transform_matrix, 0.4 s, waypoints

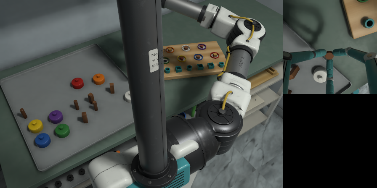R 555 -278 91, -1 0 -100, -94 -34 0, 15, tips 0 -15 199, 12 6 199, -11 6 200. Base. Camera -164 134 836, 59 -33 -74, -49 -87 0
matrix: 0.340 -0.940 -0.006 0.555 -0.940 -0.340 0.005 -0.278 -0.007 0.004 -1.000 0.091; gripper: 0.015; thumb: 0.000 -0.015 0.199; index: 0.012 0.006 0.199; middle: -0.011 0.006 0.200
base: 0.000 0.000 0.000

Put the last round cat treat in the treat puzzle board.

matrix: 0.340 -0.941 -0.002 0.593 -0.941 -0.340 -0.001 -0.390 0.001 0.002 -1.000 0.080; gripper: 0.001; thumb: 0.000 -0.013 0.199; index: 0.008 0.005 0.198; middle: -0.007 0.004 0.198
